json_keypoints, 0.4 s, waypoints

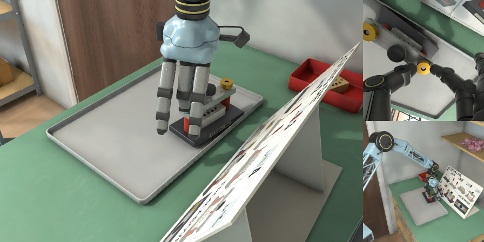R 794 -76 103, -1 -1 -100, 8 -100 1, 23, tips 0 -24 176, 30 99 175, 0 22 178, -30 97 175. Camera 968 -665 538, -24 74 -63, 95 31 0
{"arm": {"points": [794.7, -74.8, 223.4, 792.3, -54.0, 103.3, 795.7, -97.0, 103.5], "thumb": [0.0, -24.1, 175.6], "index": [30.3, 99.5, 174.6], "middle": [0.0, 22.3, 178.1], "ring": [-30.3, 97.3, 175.3]}}

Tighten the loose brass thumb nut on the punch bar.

{"arm": {"points": [794.9, -75.4, 230.3, 779.0, -57.6, 110.3, 809.4, -93.6, 110.2], "thumb": [0.0, -27.2, 175.5], "index": [30.3, 107.4, 170.5], "middle": [0.0, 24.7, 178.0], "ring": [-30.3, 105.1, 171.2]}}
